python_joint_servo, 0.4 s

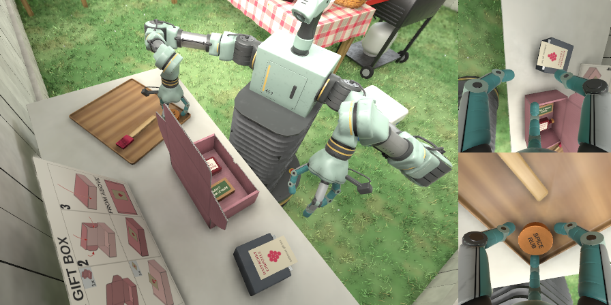R joints 92 66 -78 125 -128 124 -4, 396 -321 807, 7 -2 -100, -94 -34 -6, 73, tips 0 -45 147, 38 22 146, -39 22 146. L joints 106 49 -71 108 -144 134 18, 520 277 975, 44 6 -90, 88 20 44, 76, tips 0 46 146, 40 -23 146, -40 -23 146. Torso joints 150. Base. Camera 883 211 1534, -53 -26 -81, -56 82 10
right.servo_j([1.606, 1.149, -1.360, 2.186, -2.242, 2.163, -0.065])
right.gripper.move(0.073)
right.move_thumb(0.000, -0.045, 0.147)
right.move_index(0.038, 0.022, 0.146)
right.move_middle(-0.039, 0.022, 0.146)
left.servo_j([1.855, 0.862, -1.231, 1.886, -2.518, 2.346, 0.321])
left.gripper.move(0.076)
left.move_thumb(0.000, 0.046, 0.146)
left.move_index(0.040, -0.023, 0.146)
left.move_middle(-0.040, -0.023, 0.146)
torso.move(0.150)
base.move(0.000, 0.000, 0.000)

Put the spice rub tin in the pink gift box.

right.servo_j([1.594, 1.153, -1.360, 2.192, -2.247, 2.151, -0.056])
right.gripper.move(0.065)
right.move_thumb(0.000, -0.037, 0.146)
right.move_index(0.032, 0.018, 0.147)
right.move_middle(-0.032, 0.019, 0.146)
